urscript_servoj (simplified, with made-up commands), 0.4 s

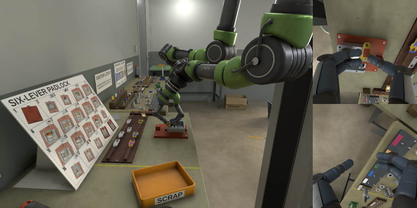R joints 46 2 94 -40 -102 -84, 296 -542 107, 0 0 -100, 85 53 0, 48, tips 0 -33 130, 12 32 131, -12 32 131. L joints -62 3 84 -38 -70 -109, 341 -125 54, 0 0 -100, 100 3 0, 11, tips 0 14 129, 12 -14 131, -12 -13 130. Torso joints 816. Base. Camera 330 602 372, 8 -95 -30, -100 -8 -2
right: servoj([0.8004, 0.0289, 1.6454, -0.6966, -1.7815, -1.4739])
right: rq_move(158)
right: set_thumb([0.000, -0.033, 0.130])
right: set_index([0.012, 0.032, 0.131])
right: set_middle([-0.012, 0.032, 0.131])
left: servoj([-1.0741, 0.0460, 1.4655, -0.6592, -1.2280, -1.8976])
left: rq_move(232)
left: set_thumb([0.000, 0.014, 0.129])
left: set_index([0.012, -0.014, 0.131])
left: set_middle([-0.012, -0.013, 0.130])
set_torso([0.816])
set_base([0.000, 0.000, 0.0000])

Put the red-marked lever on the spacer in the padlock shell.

right: servoj([0.7992, 0.0281, 1.6468, -0.6966, -1.7827, -1.4733])
left: servoj([-1.1637, 0.0913, 1.4010, -0.6763, -1.2679, -1.8053])
left: rq_move(255)
left: set_thumb([0.000, 0.011, 0.127])
left: set_index([0.012, -0.010, 0.129])
left: set_middle([-0.012, -0.012, 0.130])
